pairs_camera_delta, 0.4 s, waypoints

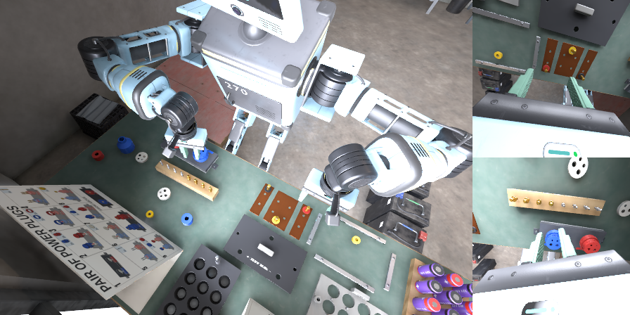R -147 -10 739, -3 52 85, -99 -15 6, 29. L 217 127 614, -4 52 85, -86 -45 24, 68. Base. Camera 754, 3 -53 -85

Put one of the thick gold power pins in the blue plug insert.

R: position x=+60 y=+77 z=-37 rotation rx=-0.1 ry=-7.5 rz=-12.2 grip=-12 | L: position x=+0 y=+0 z=+0 rotation rx=-0.1 ry=-0.2 rz=-0.1
